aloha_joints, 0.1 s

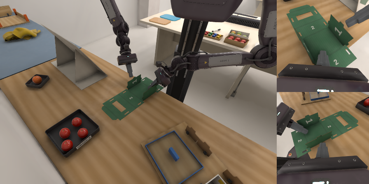R joints -31 88 -61 116 35 5 -138, 212 -292 860, 56 44 -71, 62 -78 0, 0. L joints 17 19 -94 96 10 -41 -152, 235 -162 817, 30 -57 -76, -89 -46 0, 0. Torso joints 855. Base. Camera 848 -42 1373, -69 -22 -69, -32 95 2
[0.298, 0.329, -1.642, 1.669, 0.166, -0.724, -2.654, 0.00, -0.541, 1.533, -1.073, 2.018, 0.619, 0.084, -2.407, 0.00, 0.855, 0.000, 0.000, 0.000]

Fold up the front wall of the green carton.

[0.297, 0.327, -1.641, 1.660, 0.160, -0.722, -2.651, 0.00, -0.541, 1.534, -1.073, 2.018, 0.620, 0.085, -2.405, 0.00, 0.854, 0.000, 0.000, 0.000]
